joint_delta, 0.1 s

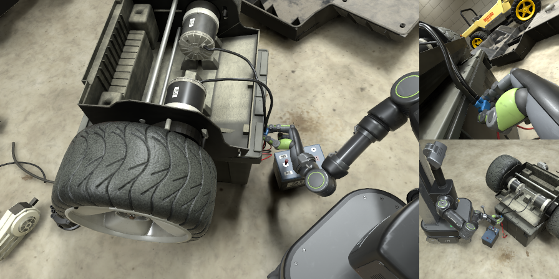R joints 79 46 55 125 -18 95 26, 487 -76 256, 88 43 -20, 42 -90 -7, 13, tips 14 30 113, 25 59 112, 6 58 114, -12 48 55, -26 46 51. Torso joints 123. Camera 172 295 1119, 42 -23 -88, -63 -77 -10

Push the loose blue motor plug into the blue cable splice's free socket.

R501501503503501501499487t511533486i498486495m499485493r500500500l500500500
